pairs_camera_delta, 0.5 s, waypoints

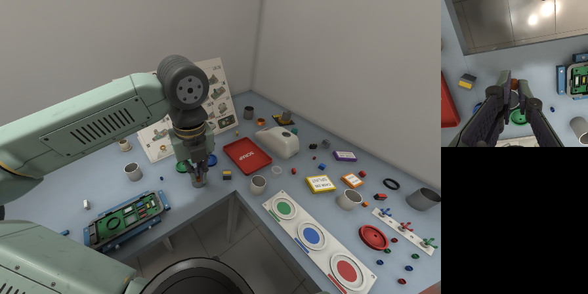R -60 73 436, 0 73 69, -91 29 -30, 9. Base. Camera 468, 0 -73 -68

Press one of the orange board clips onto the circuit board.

position x=-189 y=+45 z=-34 rotation rx=-0.2 ry=-5.4 rz=-4.9 grip=-9 | base forward=+0 left=+0 turn_left=+0.0
